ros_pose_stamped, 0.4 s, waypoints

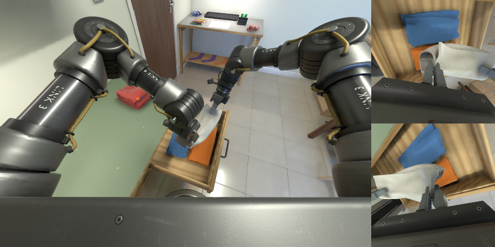R 572 -146 869, -23 26 -94, 76 -55 -34, 9. L 411 -23 869, 32 -15 -94, 74 -59 34, 5. Base. Head 0 54. Camera 123 -1 1383, 58 0 -81, 0 -100 0
right_pose: {position: {x: 0.5718, y: -0.1459, z: 0.8688}, orientation: {x: -0.880, y: -0.442, z: 0.042, w: 0.171}}
right_gripper: {position: 0.0091}
left_pose: {position: {x: 0.4109, y: -0.0230, z: 0.8694}, orientation: {x: 0.883, y: 0.434, z: 0.113, w: 0.138}}
left_gripper: {position: 0.0049}
base: {forward: 0.0000, left: 0.0000, turn_left: 0.000}
head: {pan: 0.001, tilt: 0.951}

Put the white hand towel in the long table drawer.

right_pose: {position: {x: 0.5567, y: -0.1393, z: 0.7631}, orientation: {x: -0.804, y: -0.568, z: 0.084, w: 0.153}}
right_gripper: {position: 0.0052}
left_pose: {position: {x: 0.3662, y: -0.0683, z: 0.7625}, orientation: {x: 0.809, y: 0.562, z: 0.116, w: 0.131}}
left_gripper: {position: 0.0000}
base: {forward: 0.0000, left: 0.0000, turn_left: -0.001}
head: {pan: 0.003, tilt: 0.950}
